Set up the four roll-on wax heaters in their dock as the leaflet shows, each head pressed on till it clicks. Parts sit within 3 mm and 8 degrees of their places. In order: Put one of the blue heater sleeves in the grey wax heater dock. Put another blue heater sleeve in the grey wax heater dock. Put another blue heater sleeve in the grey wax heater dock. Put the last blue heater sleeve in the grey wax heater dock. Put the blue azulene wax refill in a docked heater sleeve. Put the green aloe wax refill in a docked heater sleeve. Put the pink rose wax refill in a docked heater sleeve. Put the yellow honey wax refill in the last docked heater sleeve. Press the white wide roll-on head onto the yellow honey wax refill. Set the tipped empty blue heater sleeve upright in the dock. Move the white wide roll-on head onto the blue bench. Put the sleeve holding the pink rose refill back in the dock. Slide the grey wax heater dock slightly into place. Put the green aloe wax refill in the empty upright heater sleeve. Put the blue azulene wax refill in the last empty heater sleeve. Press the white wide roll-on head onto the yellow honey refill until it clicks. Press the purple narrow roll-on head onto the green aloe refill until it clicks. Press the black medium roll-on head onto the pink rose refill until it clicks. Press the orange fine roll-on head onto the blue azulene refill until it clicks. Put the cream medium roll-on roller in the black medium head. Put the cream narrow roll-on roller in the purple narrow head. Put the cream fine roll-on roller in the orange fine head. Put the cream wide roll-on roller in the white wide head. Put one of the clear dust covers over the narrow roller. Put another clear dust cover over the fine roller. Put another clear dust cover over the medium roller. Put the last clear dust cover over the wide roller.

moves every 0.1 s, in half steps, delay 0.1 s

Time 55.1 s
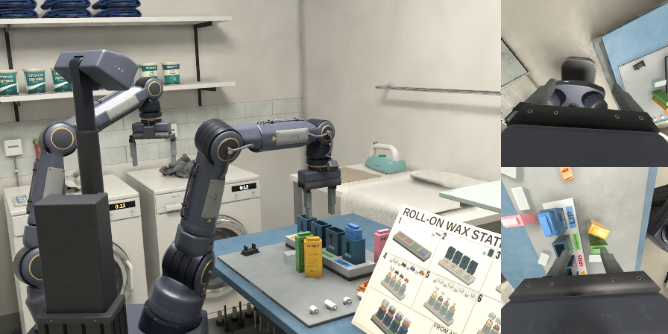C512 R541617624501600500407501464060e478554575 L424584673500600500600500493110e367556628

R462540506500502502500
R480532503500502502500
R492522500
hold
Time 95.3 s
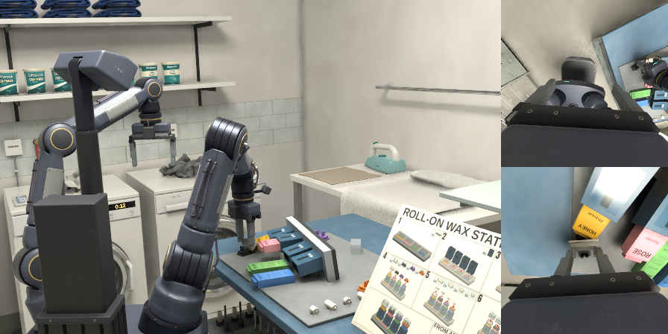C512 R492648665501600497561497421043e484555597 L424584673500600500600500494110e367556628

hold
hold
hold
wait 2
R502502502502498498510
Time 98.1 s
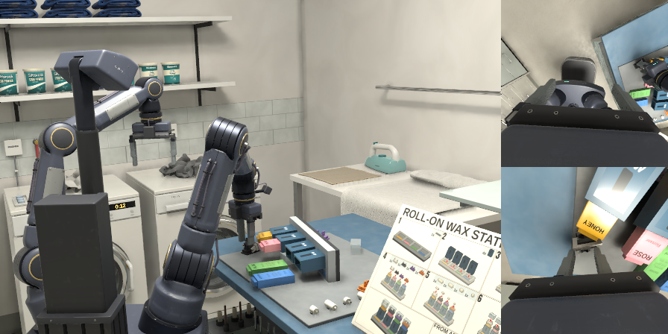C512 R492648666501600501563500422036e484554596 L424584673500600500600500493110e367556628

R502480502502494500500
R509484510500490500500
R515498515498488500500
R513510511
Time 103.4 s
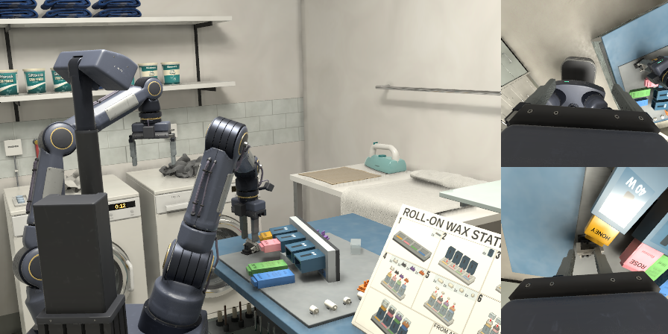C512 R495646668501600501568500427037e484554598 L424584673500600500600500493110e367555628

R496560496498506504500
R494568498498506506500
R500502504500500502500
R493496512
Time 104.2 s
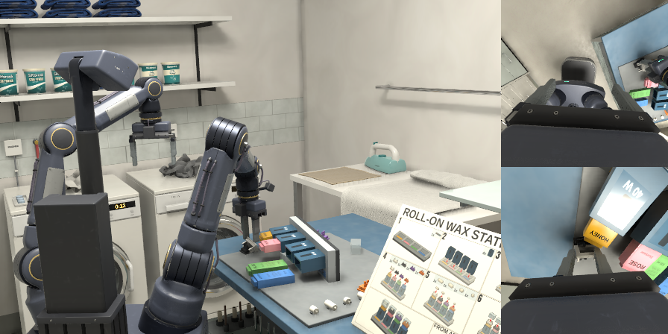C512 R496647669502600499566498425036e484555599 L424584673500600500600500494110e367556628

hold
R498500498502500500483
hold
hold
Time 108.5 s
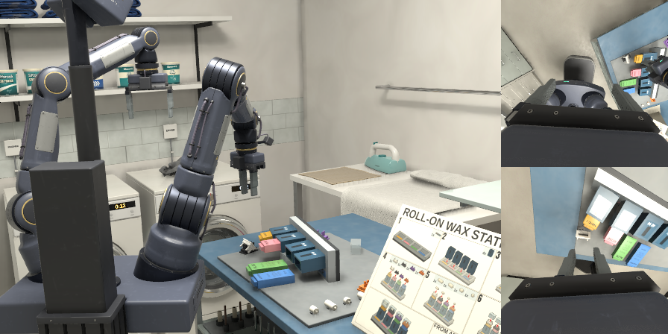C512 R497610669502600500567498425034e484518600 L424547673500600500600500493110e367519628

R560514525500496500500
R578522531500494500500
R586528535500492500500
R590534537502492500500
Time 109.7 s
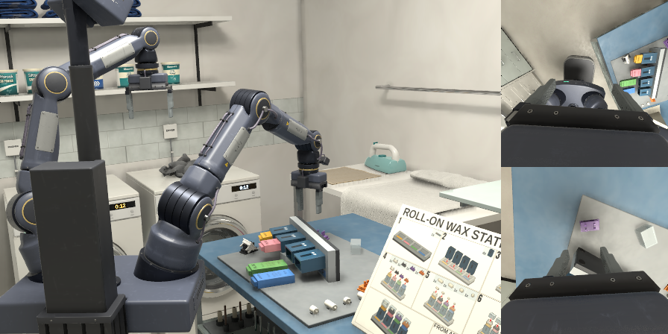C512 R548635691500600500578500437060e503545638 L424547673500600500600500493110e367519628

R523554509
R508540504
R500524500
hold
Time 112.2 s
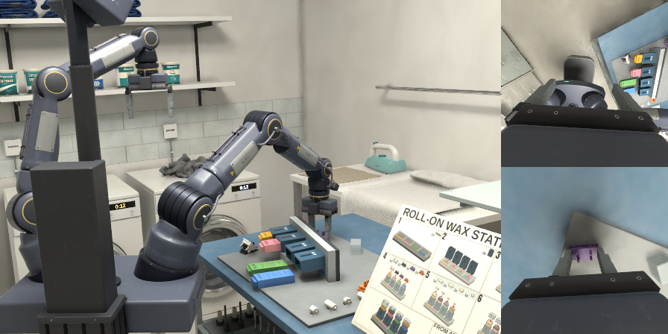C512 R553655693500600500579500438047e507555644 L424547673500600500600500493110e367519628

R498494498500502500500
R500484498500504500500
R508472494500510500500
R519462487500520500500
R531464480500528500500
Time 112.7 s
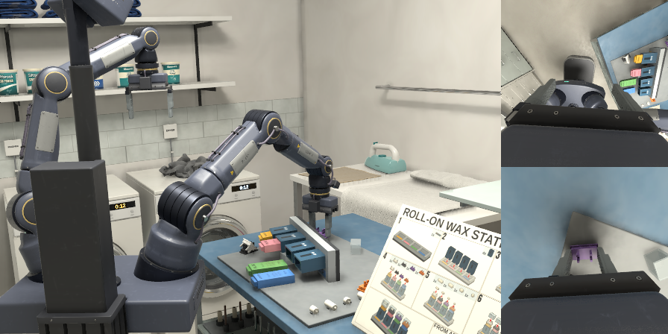C512 R554651692500600500575500434047e507553642 L424547673500600500600500493110e367519628

R541472474500532500500
R548484471500534500500
R548498471500532500500
R541514474500528500500
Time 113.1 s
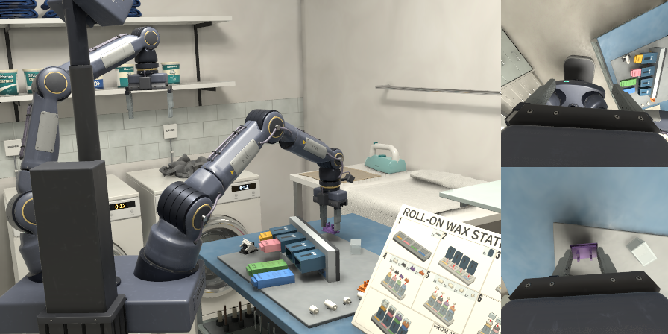C512 R564646687499600500557500418047e511555641 L424547673500600500600500493110e367519628

R529528480502524498500
R513532489502516498500
R504524496
R500514498
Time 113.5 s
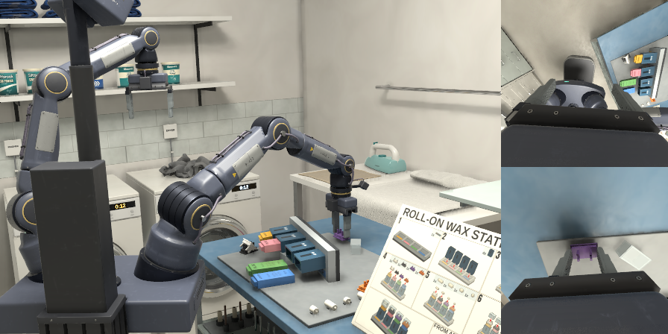C512 R570652684500600500544500410047e513559641 L424547673500600500600500494110e367519628

R498506500
R498504498
R496504498
R496506498500500500519
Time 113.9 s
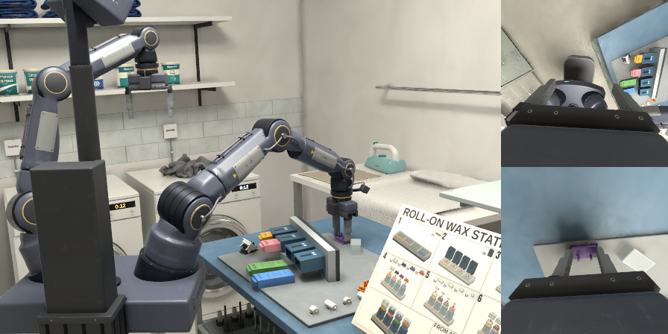C512 R570654684500600500544500410047e513560641 L424547673500600500600500493110e367519628

hold
hold
hold
hold
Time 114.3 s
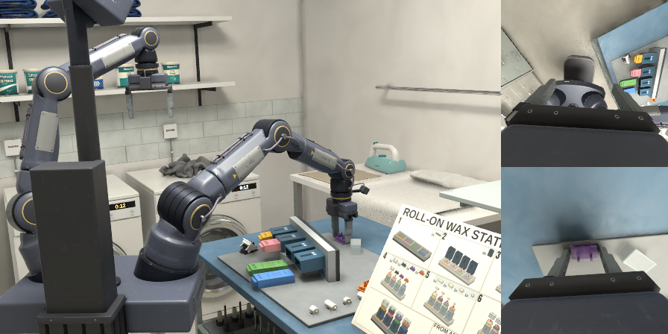C512 R570655684500600500544500410066e514561641 L424548673500600500600500493110e367519628

R498496498
hold
hold
hold
R498486498
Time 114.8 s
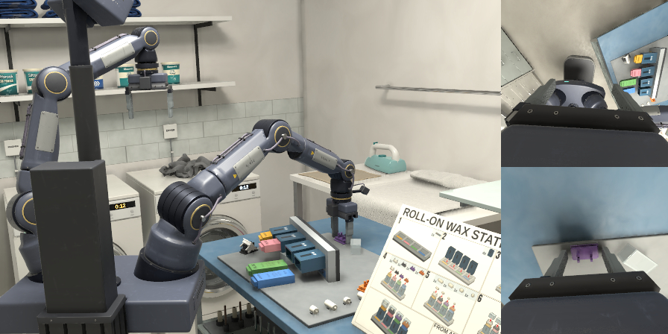C512 R570655684500600500544500410066e514560641 L424547673500600500600500493110e367519628

R498470498
R496446496500500498500
R494426492502502494500
R485418479505504484500
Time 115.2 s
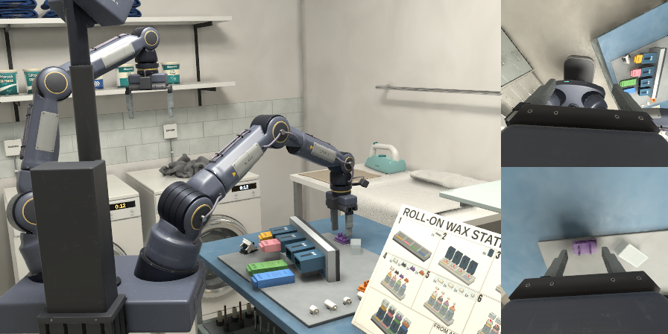C512 R569647684501600500544500410066e512557640 L424547673500600500600500493110e367519628

R476416463508506473500
R465422448512508469500
R458436438512508467500
R452452433510508465500
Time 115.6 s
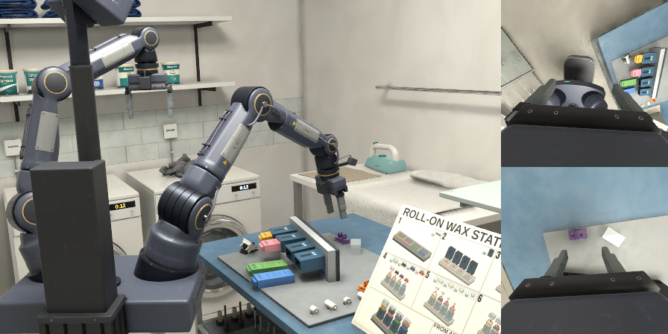C512 R563629673524597508539498408066e496531626 L424547673500600500600500494110e367519628

R450464431510508467500
R452474435510506471500
R456482440509506475500
R459486444507506476500
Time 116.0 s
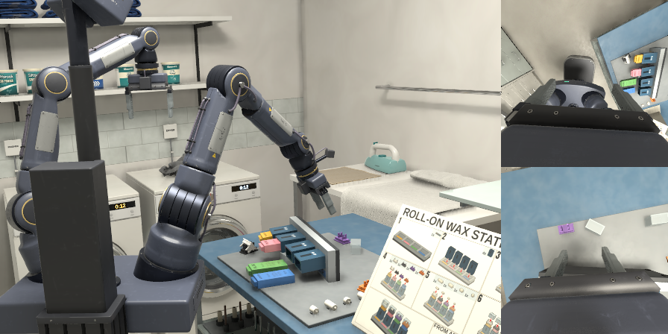C512 R553623659546588514533497406066e484519610 L424547673500600500600500493110e367519628

R463492452507506478500
R465494456507506482500
R467494456507506482500e467488476
R469496456507506480500e458488496
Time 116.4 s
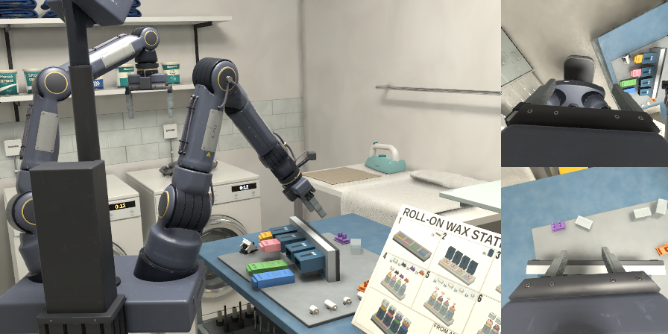C512 R546622649559579516529498404066e477516602 L424547673500600500600500494110e367519628

R467500454507506480500e469492488
R467500454507506480500e498496468
R467506454507504480500e525502456
R467514452507504480500e571518440
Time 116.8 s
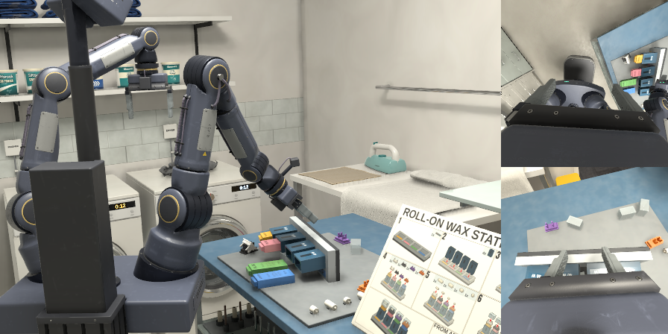C512 R540622641569570517526498403066e474515599 L424547673500600500600500493110e367519628

R465524452509504479500e629548416
R474532465507504484500e667584416
R487542479e665608438
R493540490e617590475
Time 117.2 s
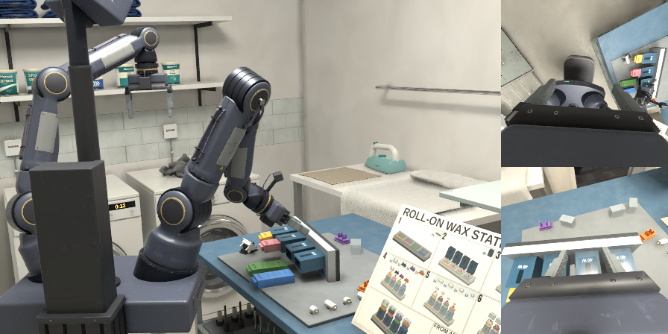C512 R534630633578560519523501403066e506530581 L424547673500600500600500493110e367519628

R496530496e572564496
R496514496
hold
hold
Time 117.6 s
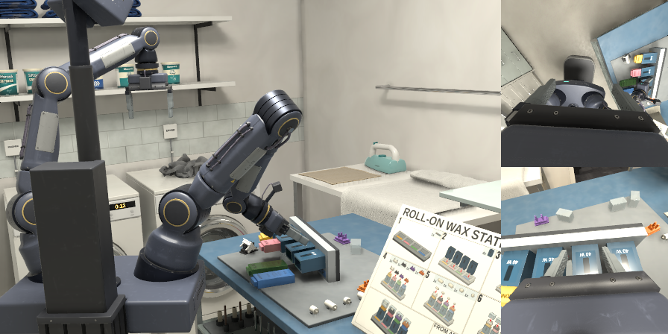C512 R533635632578560519523500403066e515539581 L424547673500600500600500494110e367519628

hold
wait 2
R498508498
R498518498
R500530498
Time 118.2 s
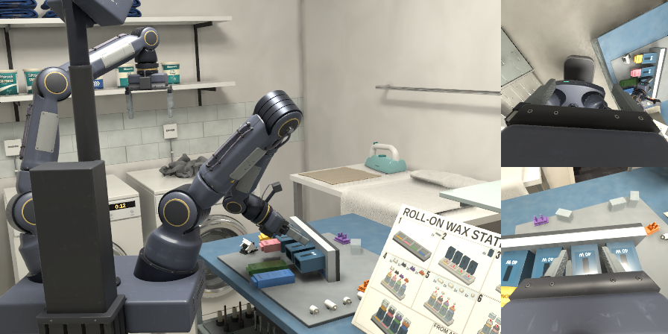C512 R533636632578560518523500403066e519543581 L424547673500600500600500494110e367519628

R500534498
R496530498500500498500
R496518498500500498489
R496508498
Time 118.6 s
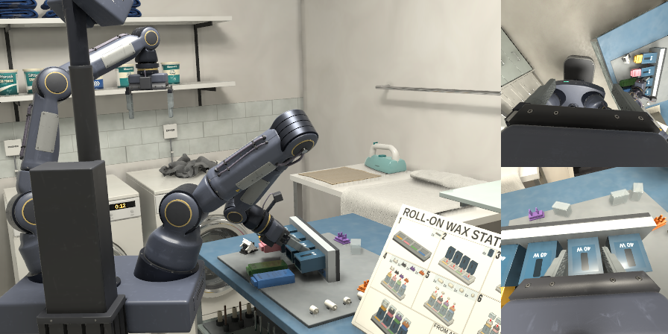C512 R533643632578560518523500403066e527554582 L424547673500600500600500493110e367519628

R498502498
hold
hold
hold
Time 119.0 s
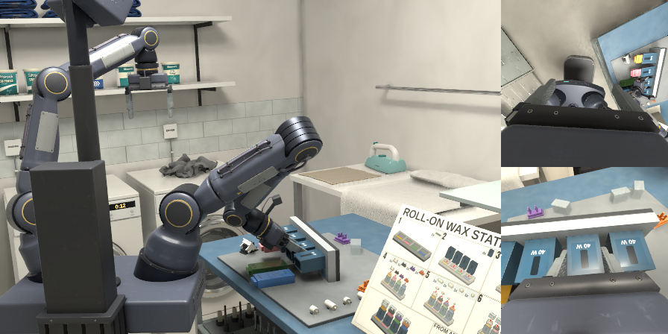C512 R533644632578560518523500403060e528555582 L424547673500600500600500494110e367519628

R500498498500500500491
hold
hold
R500496500498500504500e488478501
R500496502497500510500e476460495
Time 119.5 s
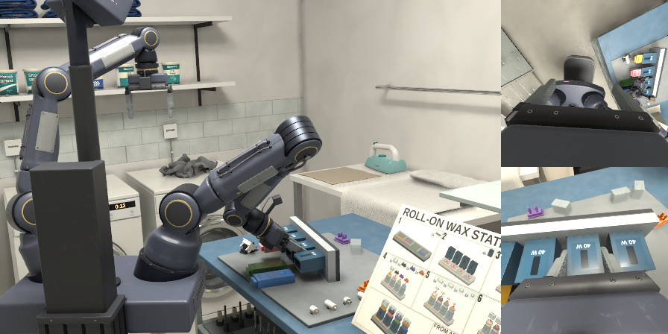C512 R533644632578560518523500403060e527553582 L424547673500600500600500493110e367519628

R500494502497500514500
R500494500499500514500
R498492498497500514500
R498492498497498514500
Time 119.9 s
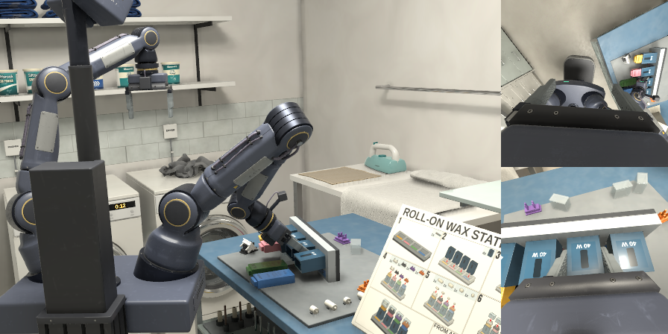C512 R533643632571569516522500403060e519543579 L424547673500600500600500494110e367519628

R502490500497498516500
R508490500495500518500
R510488499493500518500e441446512
R512488499495500516500e443452515
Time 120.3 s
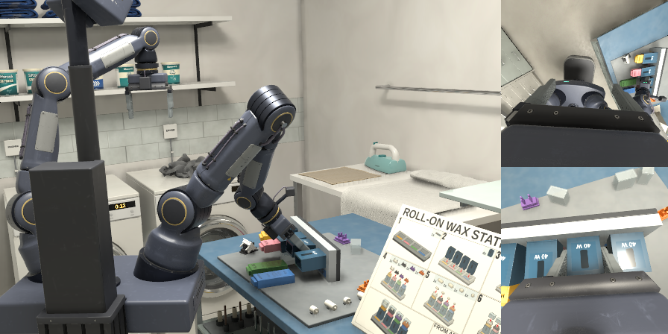C512 R534641633561578514523500403060e507532579 L424547673500600500600500493110e367519628

R512490499493500516500
R512490499495500514500
R512490499495500516500
R512488501495500516500
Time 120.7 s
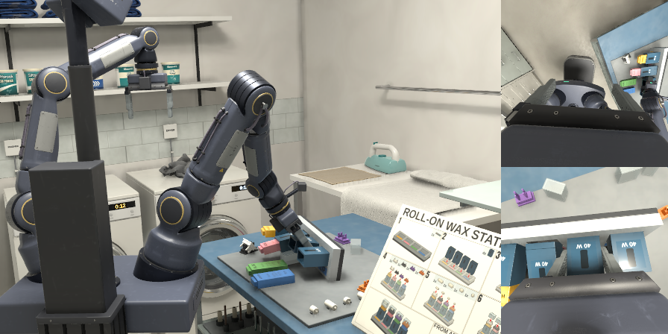C512 R536640633551585512523500403060e500526581 L424547673500600500600500494110e367519628

R514490501495500514500
R514490501495498514500e496498500
R514490501497500514500
R512490501497500516500
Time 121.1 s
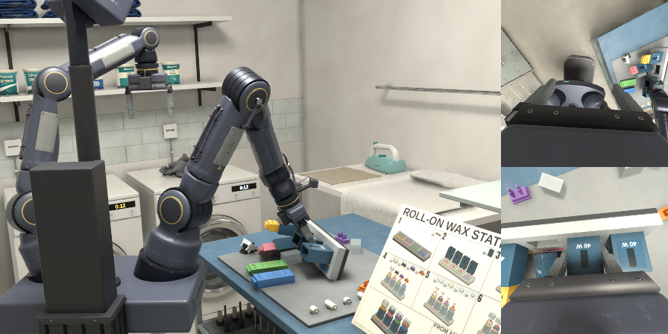C512 R539638634538592508523500403060e498525582 L424547673500600500600500493110e367519628

R510490499497500516500
R508492500497498514500
R506494500497498512500e519514489
R504496500496500508500
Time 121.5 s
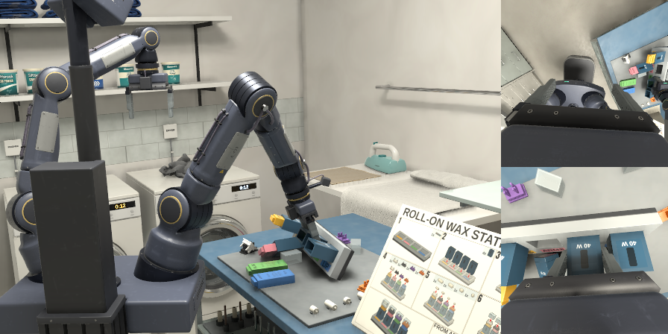C512 R542637634527596507523500403060e502528578 L424547673500600500600500493110e367519628

R498498498498500506500
hold
hold
R500498498496500506500
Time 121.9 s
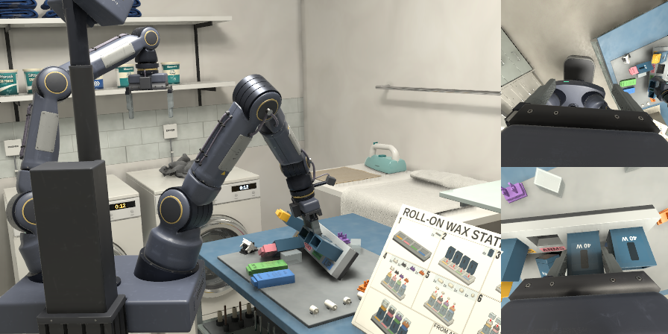C512 R543637635523597506523500403060e503529577 L424547673500600500600500494110e367519628

R504498500497500512500
R508498500495500516500
R508500500495500518500
R510500501495500522500
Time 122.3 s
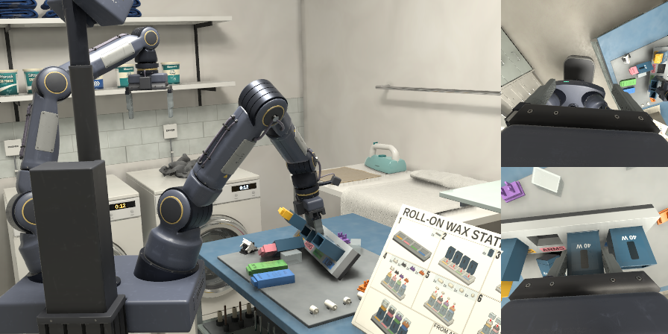C512 R545636635514599503522500403060e510535574 L424547673500600500600500493110e367519628

R512502501493500524500
R512504501493500524500
R512506501495500524500
R512506501495500524500
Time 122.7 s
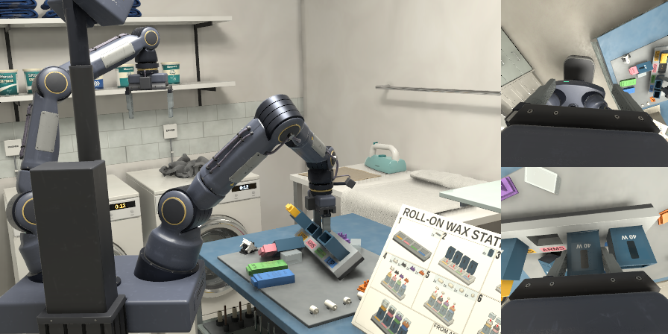C512 R548636636495600499522500403060e519545574 L424547673500600500600500493110e367519628

R510508501495500522500
R510510501495500522500
R508510502495500522500
R508510502495500520500
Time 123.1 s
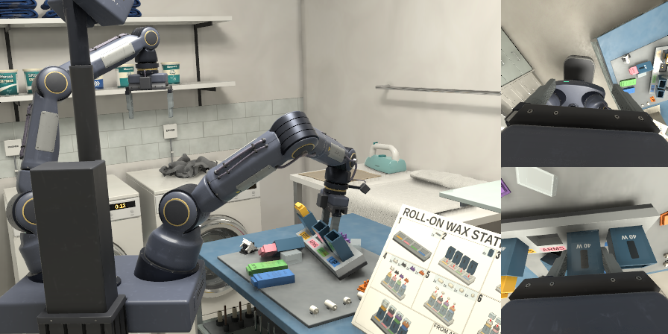C512 R552636637477597494522500403060e527555578 L424547673500600500600500493110e367519628

R508510500495500520500
R506512500495500520500
R506512500495500520500
R506514500495500520500
